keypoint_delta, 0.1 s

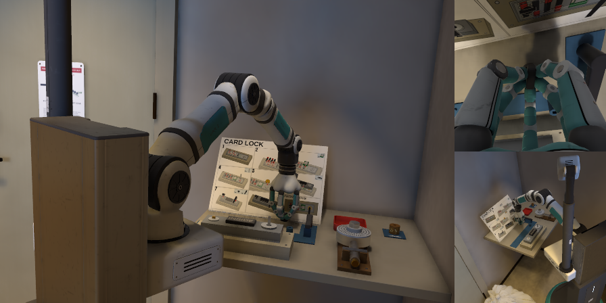R 222 483 1418, 0 100 -1, 17 -1 -99, 14, tips 0 -17 144, 21 -5 146, 8 9 147, -9 12 144, -11 -6 146. Base. Camera 528, 1 19 98, 100 -5 0

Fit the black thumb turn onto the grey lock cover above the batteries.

R462455474497499484503499515t500512493i477506486m484480482r511485488l522510484 B500500500
